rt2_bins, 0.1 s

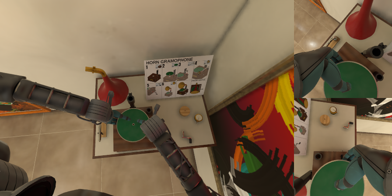R 324 87 236, 9 67 -73, 1 -74 -68, 61, tips 15 9 125, 21 85 125, 4 85 125, -12 85 121. L 306 198 239, 21 -65 -73, 14 -72 68, 61, tips 15 -9 124, 21 -84 125, 4 -85 125, -12 -84 121. Base. Head 24 69. Camera 211 23 940, 33 15 -93, 41 -91 0

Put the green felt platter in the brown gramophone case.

0 124 131 128 128 128 127 95 128 128 128 128 128 128 128 128 128 128 128 128 125 132 129 129 128 126 97 128 128 128 128 128 128 128 128 128 128 128 128 128 128 128 128 128
